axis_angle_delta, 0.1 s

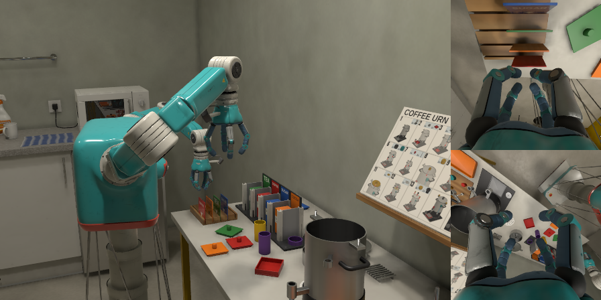R 312 -392 478, 0 0 -100, 0 100 0, 60, tips 0 -37 123, 36 0 123, 0 36 123, -36 0 123. L 316 299 153, -3 0 -100, 84 -55 -2, 24, tips 0 19 123, 19 0 123, 0 -18 123, -18 0 123. Base. Camera 104 -1593 784, 16 96 -24, 98 -17 -2

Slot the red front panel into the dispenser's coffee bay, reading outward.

right position: 0.0 0.0 0.0; gripper: 6.0; thumb: 0.0 0.0 0.0; index: 0.0 0.0 0.0; middle: 0.0 0.0 0.0; ring: 0.0 0.0 0.0
left position: 0.2 -0.3 -1.5; rotation: -0.85 0.01 -0.52 0.1; gripper: 2.4; thumb: 0.0 0.0 0.0; index: 0.0 0.0 0.0; middle: 0.0 0.0 0.0; ring: 0.0 0.0 0.0
base: 0.0 0.0 0.0
